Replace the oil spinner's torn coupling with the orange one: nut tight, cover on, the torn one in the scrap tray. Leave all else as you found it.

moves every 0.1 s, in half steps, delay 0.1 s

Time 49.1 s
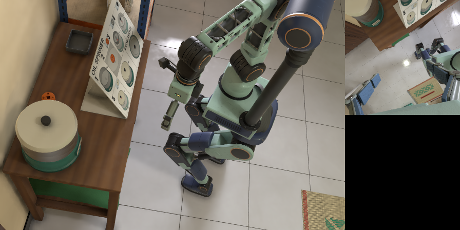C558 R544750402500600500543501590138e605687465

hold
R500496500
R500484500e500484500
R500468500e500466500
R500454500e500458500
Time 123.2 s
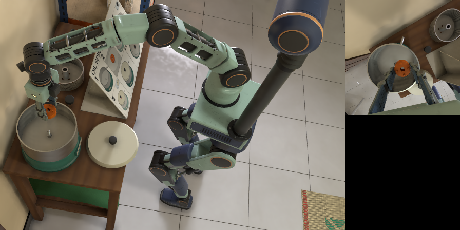C558 R441789413500600500533500594048e522698436

R498558471499482503500
R498542490498490501500
R499522498
R500506500500498500500
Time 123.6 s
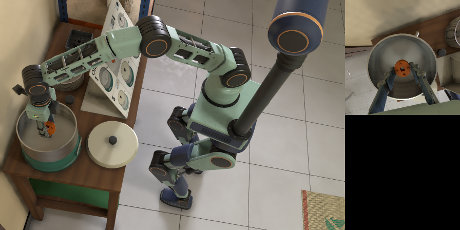C558 R440801405500600500518500598048e519704433

R500498500
hold
R500500500
R500504500
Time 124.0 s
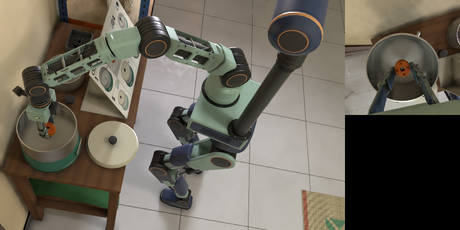C558 R440802406500600500517500599048e519704433

R502508499
R502510499
R500510500
R500508500
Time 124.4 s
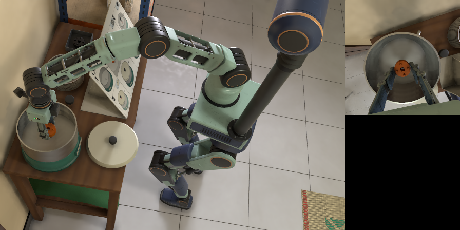C558 R441804405500600500517500599048e518705433

R500508500
R500510500
R500512500
R500510500
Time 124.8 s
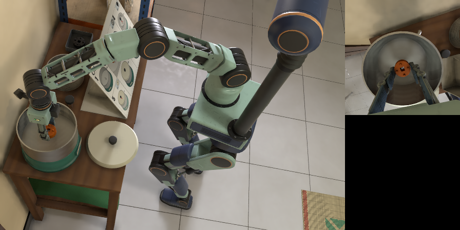C558 R440806405500600500517500599048e518706432

R500510500501500502505
R500510500
R500510500
R500510500
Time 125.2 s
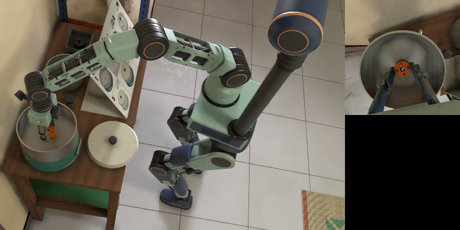C558 R440809405500600500517500599050e518706432

R500510500
R500510500
R500510500
R500510500
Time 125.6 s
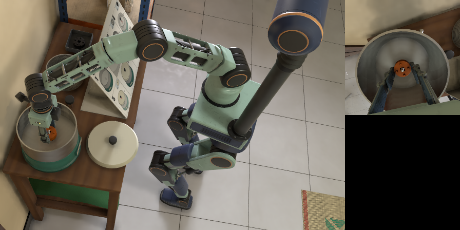C558 R440811405500600500517500599050e517707432

R500508500
R502510499
R502510499
R500510500
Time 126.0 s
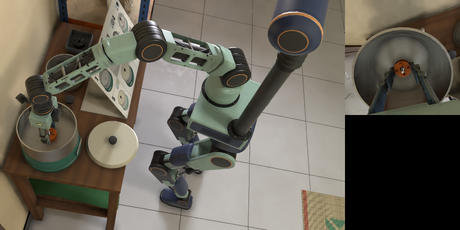C558 R441813405500600500517500599050e517708432

R500508500
R500506500
hold
hold
R500502500499500498511
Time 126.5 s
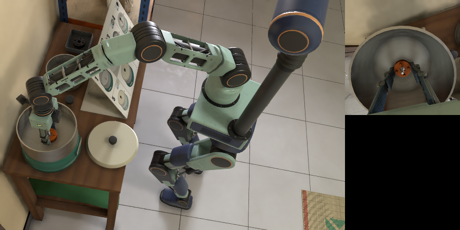C558 R441814405500600500517500599050e516709432

hold
hold
hold
R500492500
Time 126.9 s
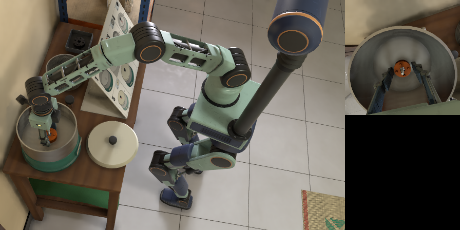C558 R441815405500600500517500599062e516709432

R500478500
R500456500500502500500
R499432503500504500500
R499420520500508500497
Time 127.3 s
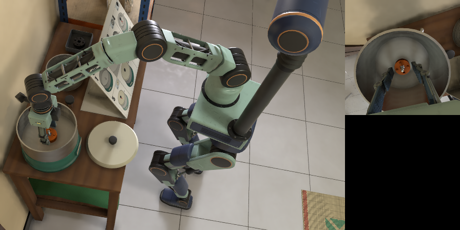C558 R441810405500600500518500598062e517707432

R500420547500510500500
R504432573500514500500
R504450592500516500500
R504470599500516500496
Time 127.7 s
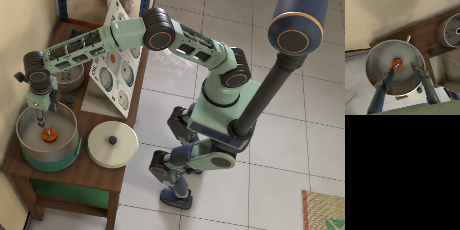C558 R441793415500600500525500597059e522698437

R504486603499516498500
R503498606501516497497
R504508607502518499500
R503516606500518500500
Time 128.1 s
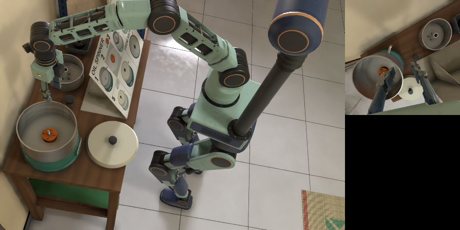C558 R442789437500600500537500593051e525693447

R503524601500518500500
R503536599502518499495
R502544597500518500500
R502552593500516500500e488526547
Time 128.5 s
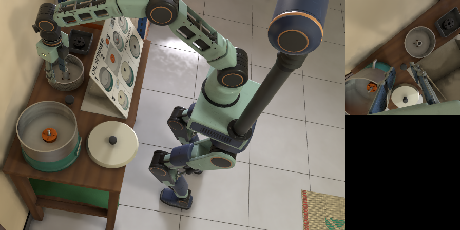C558 R442794460500600500549500587047e524694456

R501560589500516500500e485532546
R501564577500514500496e482536539
R499564566503512501500
R499558549503508501500
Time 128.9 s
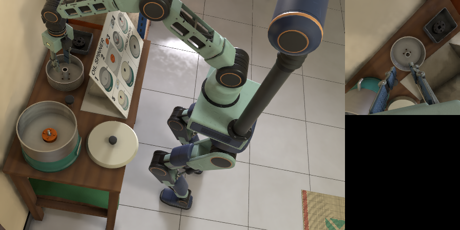C558 R442807479500600499560500580042e521701466

R500546528501506502500
R499530515
R500512506
hold
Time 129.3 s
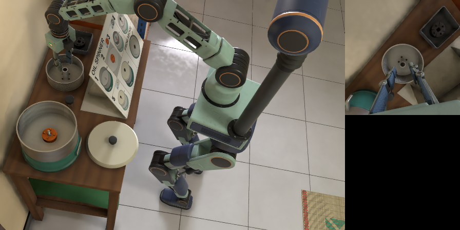C558 R442817487500600500563500577043e518707470

hold
hold
R499520498500500500497
R499538498500500500496
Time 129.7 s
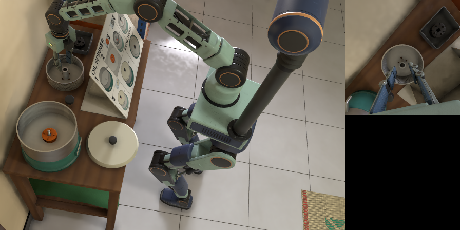C558 R442818487500600500563500577043e518707470

R499548498
R502546499
R500540500
R500532500
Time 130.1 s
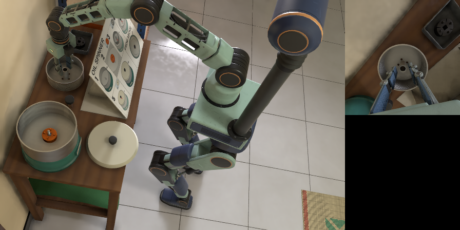C558 R442827487500600500563500577039e515712470

R500518500
hold
hold
R500500500500500500462
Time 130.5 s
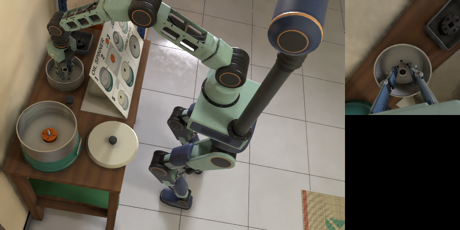C558 R442831487500600500563500577039e514715470

R500500500
hold
hold
hold
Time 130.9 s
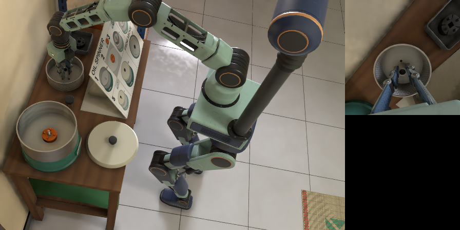C558 R442831487500600500563500577025e514715470

hold
hold
hold
R500484500
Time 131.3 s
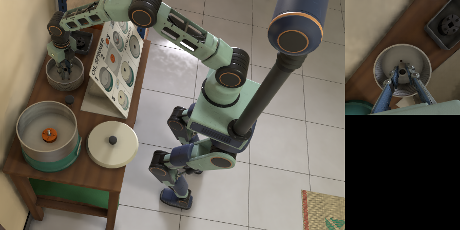C558 R442831487500600500563500577024e514715470

R499466498500498500500
R497436492500494500500
R498414484500492500500
R496404467500490500500
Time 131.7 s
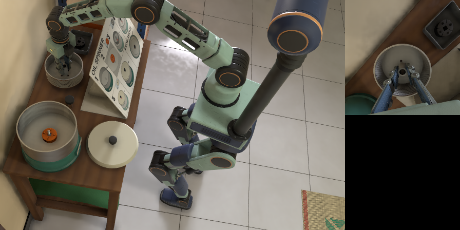C558 R442822486500600500561500579024e516710470

R496408450499486498500
R493414436501486497500
R492418426500486500500
R495424423500484500500
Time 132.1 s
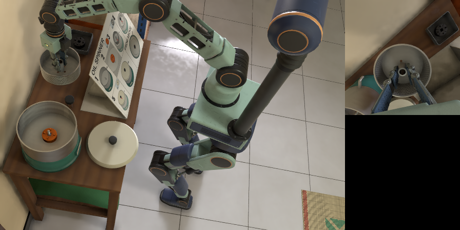C558 R441802474500600500553500585024e521700464

R496428420500484500500
R496434414500484500500
R495438410499484498500
R495446406499484498500
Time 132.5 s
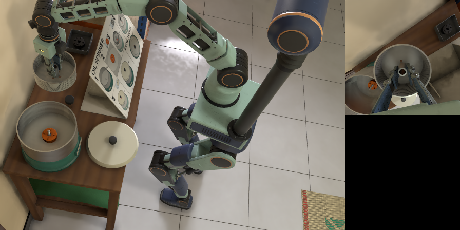C558 R440786456500600500542500591024e524694456

R496452403500484500500
R499460400500484500500
R500468396498484501500
R500486396498484501500
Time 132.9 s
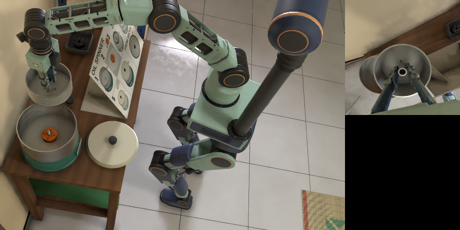C558 R440777434500600500530499595024e525693447

R500502396500484500500
R501528404500486500500
R503554416500488500500
R503572444498488501500
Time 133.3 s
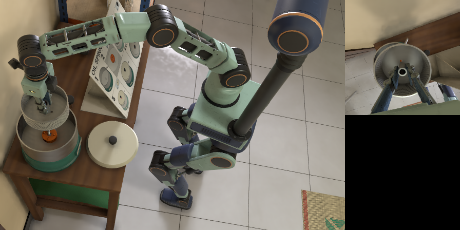C558 R440780412501600501519499598024e523697437

R503576469498490501500
R502564489498494501500
R501544497500496500500
R500522500
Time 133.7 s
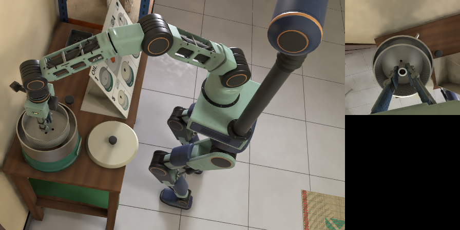C558 R440795405500600500513500599024e520702433

hold
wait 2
R501498502
R503502501
R503504501498500501500
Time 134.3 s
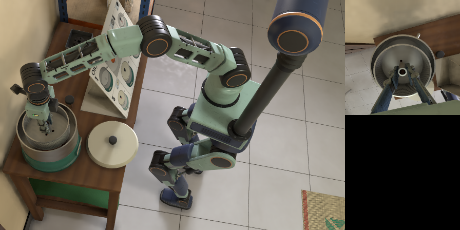C558 R440797405500600500513499599024e519703433

R501506502
R501506502
R500508500
R500508500
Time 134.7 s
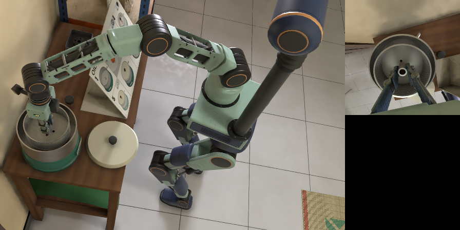C558 R441799406500600500513500599024e519703433

R500508500
R503508501
R501508502
R500508500
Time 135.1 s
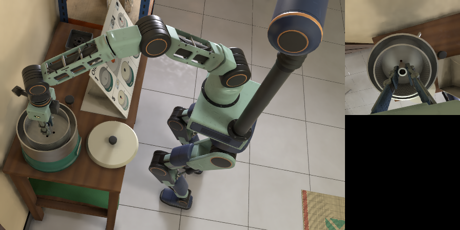C558 R441801405500600500513500599024e519704433

R500508500
R500508500
R500506500
R500506500
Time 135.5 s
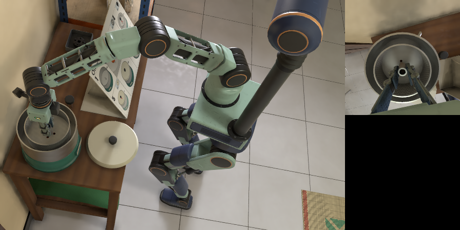C558 R441804406500600500513500599024e518704433

R500508500
R500508500
hold
hold
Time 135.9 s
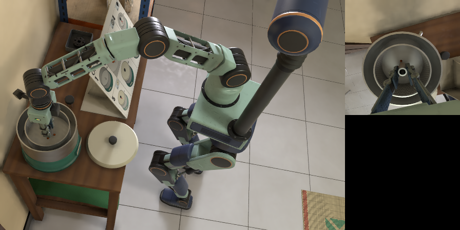C558 R440806406500600500513500599024e518705433

R500502500500498500513
hold
R500502500500500500500
hold
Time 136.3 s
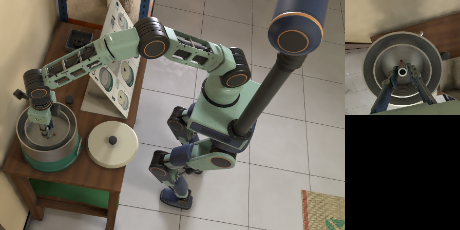C558 R440806406500600500512500599036e518705433

R502492499
R500478500
R500460500500498500500
R501442502500494500500
